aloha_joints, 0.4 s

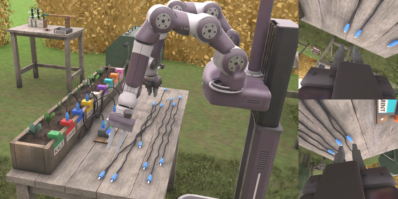R joints -14 39 38 88 -49 33 -14, 411 -192 93, -2 -43 -90, 96 -25 9, 23. L joints 20 45 23 99 -106 26 3, 439 426 113, 15 50 -85, -97 -10 -23, 23. Torso joints 779. Base. Camera 151 1338 716, 16 -91 -39, -98 -20 5
[0.351, 0.784, 0.403, 1.735, -1.858, 0.449, 0.051, 0.25, -0.252, 0.683, 0.658, 1.537, -0.851, 0.577, -0.246, 0.24, 0.779, 0.000, 0.000, 0.000]

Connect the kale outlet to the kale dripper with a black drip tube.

[0.322, 0.991, 0.408, 1.621, -1.872, 0.643, -0.108, 0.25, -0.278, 0.845, 0.702, 1.416, -1.068, 0.740, -0.201, 0.24, 0.779, 0.000, 0.000, 0.000]
